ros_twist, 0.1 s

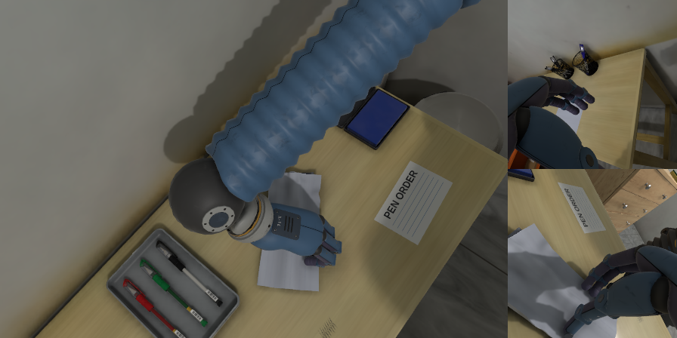R 405 -556 15, 3 -1 -100, -97 23 -4, 45, tips 15 13 144, 23 72 142, 6 73 142, -11 70 138. L 752 -5 239, 0 0 -100, -100 0 0, 116, tips 15 27 139, 23 -111 142, 6 -111 142, -10 -112 137. Camera 416 -375 670, 5 -44 -90, -99 8 -10

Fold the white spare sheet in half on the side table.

right_twist: {linear: {x: 0.016, y: -0.007, z: 0.001}, angular: {x: 0.00, y: 0.00, z: 0.00}}
right_gripper: {position: 0.026}
right_thumb: {thumb_x: -0.004, thumb_y: 0.015, thumb_z: 0.004}
right_index: {index_x: 0.005, index_y: -0.014, index_z: -0.001}
right_middle: {middle_x: -0.001, middle_y: -0.028, middle_z: -0.001}
right_ring: {ring_x: 0.000, ring_y: 0.000, ring_z: 0.000}
left_twist: {linear: {x: 0.000, y: 0.000, z: 0.000}, angular: {x: 0.00, y: 0.00, z: 0.00}}
left_gripper: {position: 0.116}
left_thumb: {thumb_x: 0.000, thumb_y: 0.000, thumb_z: 0.000}
left_index: {index_x: 0.000, index_y: 0.000, index_z: 0.000}
left_middle: {middle_x: 0.000, middle_y: 0.000, middle_z: 0.000}
left_ring: {ring_x: 0.000, ring_y: 0.000, ring_z: 0.000}
